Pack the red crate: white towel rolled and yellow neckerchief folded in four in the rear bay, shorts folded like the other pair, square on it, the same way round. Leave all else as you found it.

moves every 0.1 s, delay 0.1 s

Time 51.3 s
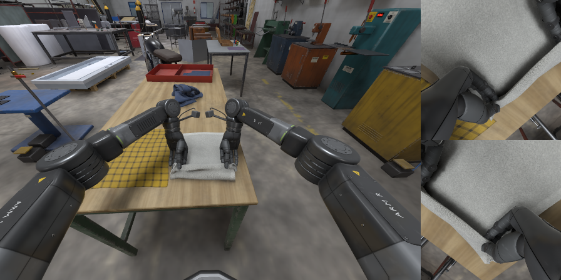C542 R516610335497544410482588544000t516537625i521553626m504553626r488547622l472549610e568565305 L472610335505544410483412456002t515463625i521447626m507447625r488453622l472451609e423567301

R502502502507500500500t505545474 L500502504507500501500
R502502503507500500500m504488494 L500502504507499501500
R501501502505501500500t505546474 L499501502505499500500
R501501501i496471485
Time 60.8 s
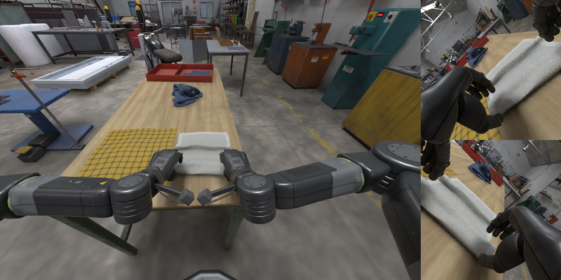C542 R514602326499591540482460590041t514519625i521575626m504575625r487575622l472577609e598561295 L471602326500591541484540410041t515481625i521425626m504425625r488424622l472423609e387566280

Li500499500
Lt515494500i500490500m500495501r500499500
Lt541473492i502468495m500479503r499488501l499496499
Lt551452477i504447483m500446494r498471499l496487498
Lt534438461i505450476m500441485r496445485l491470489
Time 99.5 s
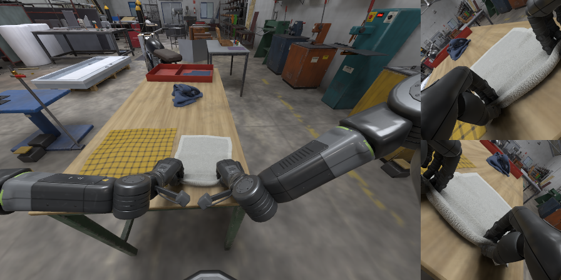C542 R511612322493596526477474594004t515534626i522553626m504554627r487553622l472553610e584527297 L472612323506596526478527406006t515467625i521446626m504446626r487448622l472446609e385559279

Rt501520493i498488495m500493496r500495500 Li499504499m500506499
Rt504537483i498479490m501489493 Lt501480494i498511496m501505497
R501500499t506548473i497473486m501486491 Lt503464485i497519492m501509495
Lt506454475i497526487m501512492
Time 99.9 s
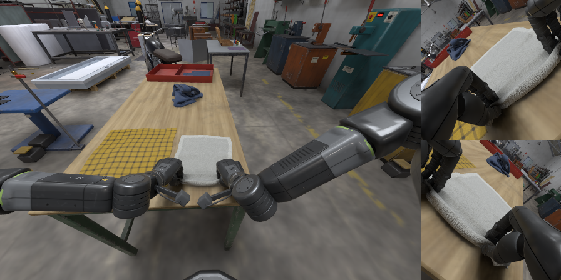C542 R510612322493596526477473594002t515535625i521552626m504552627r487548622l472549609e584527297 L472612323506596526478527406005t515468625i521448626m504449626r487452621l472451609e385559279

R501499500498500500500 L500499500498500500500
R501496502493500500500t505545474 L500496501492500500500t505456475m501513493
R501492504487500500500 L500492502487500500500i496526486
R501489505484500500500 L501490503484500500500
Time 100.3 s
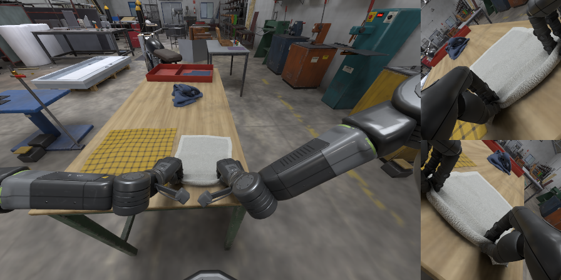C542 R511612322493597524477476594001t516536625i522552626m508553627r487547622l472549609e585526296 L472612323506597524478525406000t516463625i522449626m504449626r487452621l472451609e385558279

R501488504483500500500 L501489503483500500500i496527486
R501489504484500500500e506488491 L501489503483500500500e504482504
R501489505484500500500e507495494 L501490503484500500500e506483505
R501490507483500500500 L501490505484500500500
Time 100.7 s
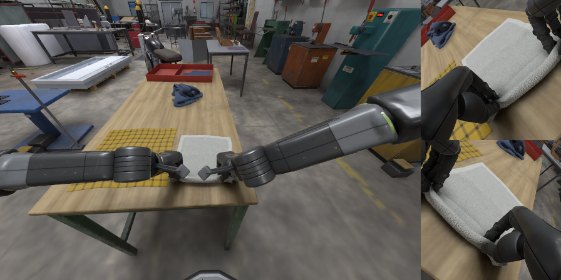C542 R511608323494600499477499597001t516536625i522552626m508553626r487547622l472549609e588519291 L472608324506600499478501402000t516462625i522448626m502451625r487452621l472451609e387551280

R501490509482500500500 L501490508483500500500
R500490510483500500500 L501490509482500500500
R500491510483500500500 L501491509482500500500
R501492509482500500500 L501490509483500500500
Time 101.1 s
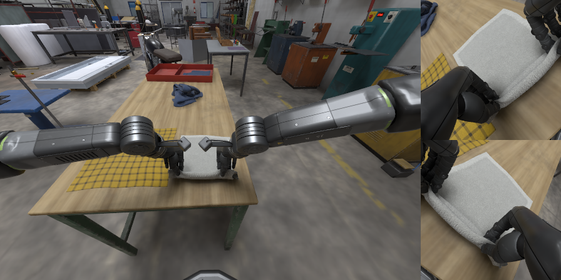C542 R511604326494597476477522595001t516536625i522551626m508552626r487547622l472549609e588518291 L472604326507597476479478405000t517462625i522448626m502451625r487452621l472451609e390547283

R501492507484500500500 L501491508485500500500
R501494504490499500500 L501494504491500500500
hold
L500499498500500500500
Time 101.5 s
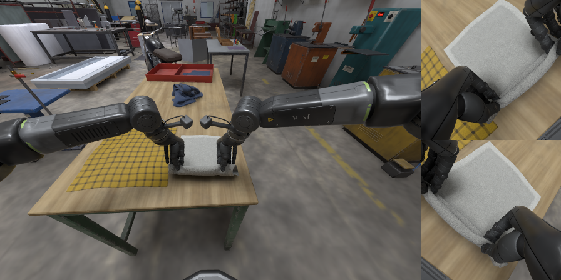C542 R511601328494590456477541588001t516535625i522551626m508552626r487547622l472549609e587522293 L473601328507590457478459411000t517462625i522448626m502451625r487452621l472451609e395546287

hold
hold
hold
hold
L499499500
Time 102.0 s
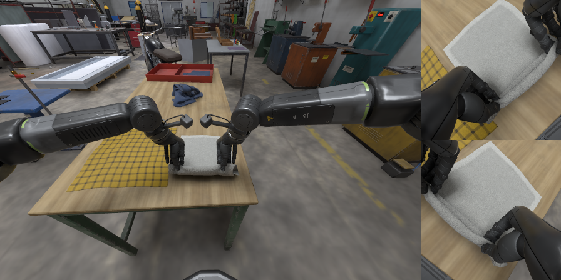C542 R511601329494590456477542588001t516535625i522551626m508552626r487547622l472549609e587523293 L473601328507590457478459411000t517462625i522448626m502451625r487452621l472451609e395546287

hold
L500499499
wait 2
R500501505495500500500 L500501505495500500500
R501502511491500500500 L500502511490500500500
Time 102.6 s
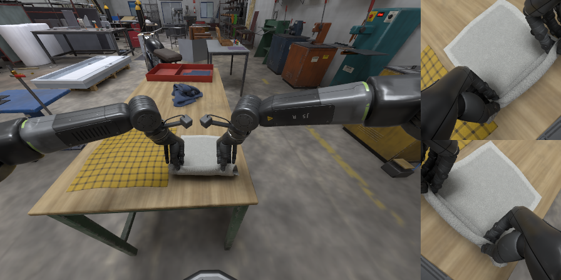C542 R511601329494590456477542588001t516535625i522551626m508552626r487547622l472549609e587523293 L472601328507590457478459411000t517462625i522448626m502451625r487452621l472451609e395546287

R501503516488500500500 L501503516487500500500
R501503516487500500500 L501503516487500500500
R501503515487500500500 L501502514488500500500
R500502513488500500500 L500502513488500500500
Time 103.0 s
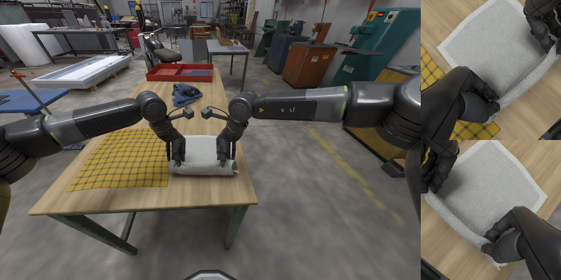C542 R511602333494583445477552582001t516535625i522551626m508552626r487547622l472549609e583529297 L472602333507583445478447418000t517462625i522448626m502451625r487452621l472451609e401548292

R500505513488500500500 L500505514488500500500e524505513
R500508514488500500500 L500509515488500500500e526507513
R501510514488500500500 L501510515488500500500e529509513
R501510514489500500500 L501511513489500500500
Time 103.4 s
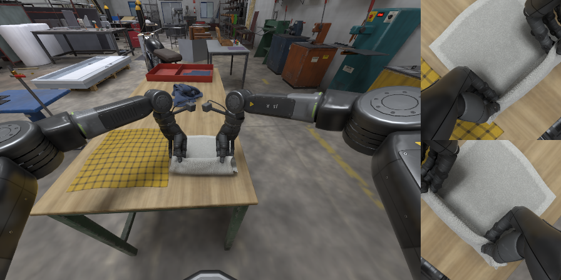C542 R511604338494572431477566571001t516535625i522551626m508552625r487547622l472549609e576537302 L472604338507573432478434428000t517462625i522448626m502451625r487452621l472451609e410551297

R500510510492500500500 L500509509492500500500
R500509506496500500500 L500508506496500500500
R500507504497500500500 L500507504498500500500
R500506503 L500507504498500500500
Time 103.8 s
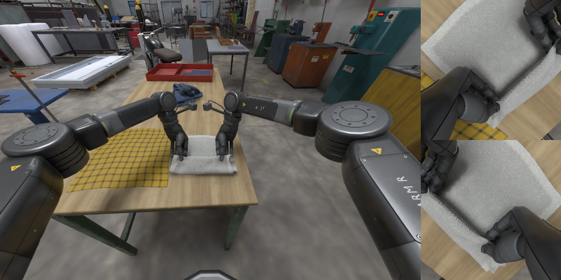C542 R511608343494562422477576561001t516535625i522551626m508551625r487547622l472549609e568545304 L472608343508562422478425438000t517462625i522448626m502451625r487452621l472451609e419554300

R500505502499500500500
L500502500
hold
L500499499
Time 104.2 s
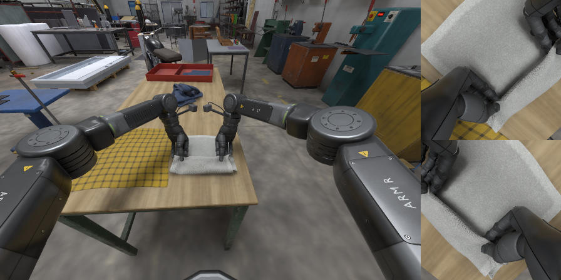C542 R511610345494560420477577560001t516535625i522551626m508551625r487547622l472549609e565547305 L472610345508560421478423440000t517462625i522448626m502451625r487452621l472451609e422556301

hold
hold
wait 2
R501499496 L500499496
R501499493 L500498493
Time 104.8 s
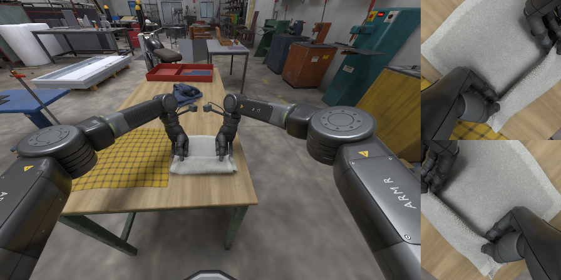C542 R511610345494560420477577560001t516535625i522551626m508551625r487547622l472549609e565547305 L472610345508560421478424440000t517462625i522448626m502451625r487452621l472451609e422556301

R501498492501500500500 L500498492501500500500
R500498492 L501499492
R500499492501500500500 L501499493501500500500
R501500492501500500500 L501499492501500500500
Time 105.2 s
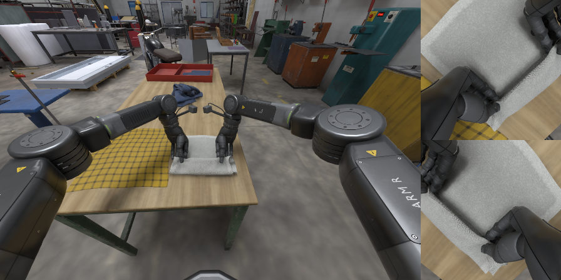C542 R511610342494561421477576561001t516535625i522551626m508551625r487547622l472549609e568546305 L472610342508561421478424439000t517462625i522448626m502451625r487452621l472451609e419556300

R501499493 L500499492
R500499493501500500500e502494499 L500499492501500500500
R500499493501500500500e502494499 L500499493501500500500
R501499492e504496499 L500499493
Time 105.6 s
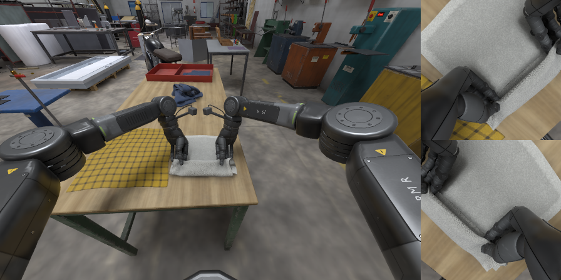C542 R511610340494562422477575562001t516535625i522551626m508551625r487547622l472549609e570544304 L472611340508562422478425438000t517462625i522448626m502451625r487453621l472451609e416556299

Re503500499 L500499495
hold
hold
hold
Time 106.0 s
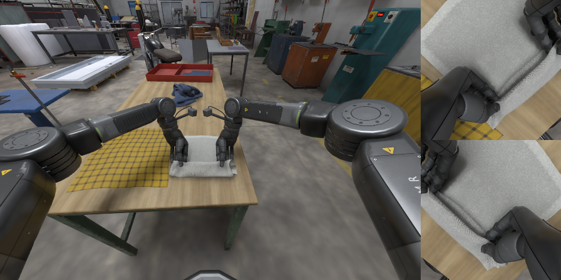C542 R511610338494563422477575562001t516535625i522551626m508551625r487547622l472549609e572543304 L473611338508563423478425437000t517462625i522448626m502451625r487453621l472451609e414556299

hold
R500497496503500500500 L500497497503500500500t505459476
R500495494505500500500t503536482i498482491m497492495r500505500l499504500 L500495494506500500500t503468484i497519491m503505496r500496501l499495501
R501494493507500500500t501512494i499502499m497505499r499515501l499512501 L500494492507500500500t500491495i499501498m502492499r500488501l499488501
